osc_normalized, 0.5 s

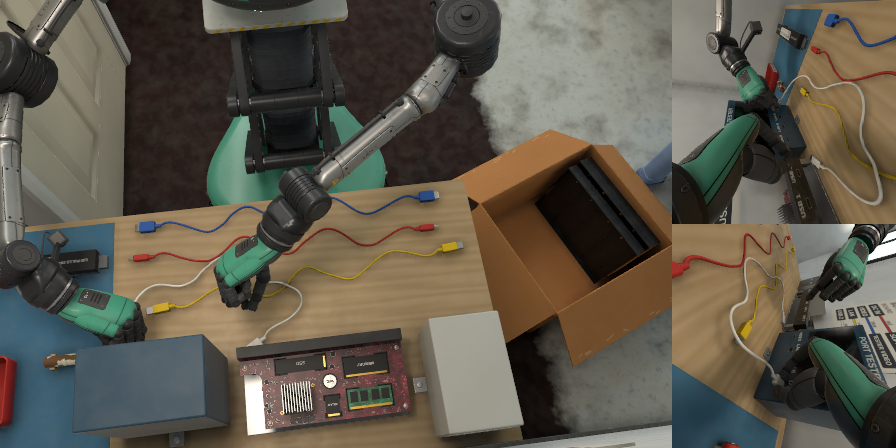R 675 -295 58, 58 2 -81, 3 100 5, 3, tips 15 32 124, 16 56 124, 6 45 63, -10 43 55, -22 42 51. L 634 -96 97, 59 -4 -80, 0 100 -5, 0, tips 13 -39 123, 19 -49 125, 7 -44 69, -10 -41 61, -22 -40 55. Base. Camera 883 12 1004, -37 5 -93, 13 99 0

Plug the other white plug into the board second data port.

[-0.007, -0.002, 0.011, 0.000, 0.000, 0.000, 1.00, 0.000, 0.000, 0.000, 0.000, 0.000, 0.000, 0.000, 0.000, 0.000, 0.000, 0.000, 0.000, 0.000, 0.000, 0.000, 0.000, 0.000, 0.000, 0.000, 0.000, 0.000, 1.00, 0.000, 0.000, 0.000, 0.000, 0.000, 0.000, 0.000, 0.000, 0.000, 0.000, 0.000, 0.000, 0.000, 0.000, 0.000, 0.000, 0.000, 0.000]
